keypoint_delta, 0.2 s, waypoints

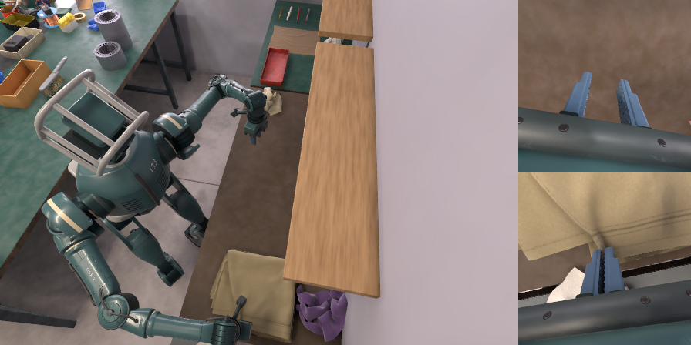R -67 1083 71, 13 97 19, 98 -10 -18, 3. L -13 929 743, 0 100 0, 43 0 90, 34. Base. Camera 1929, 0 85 53, 100 0 0

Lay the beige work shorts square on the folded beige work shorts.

R491501502508500497517496496 L500500500500500500500500500 B500500500
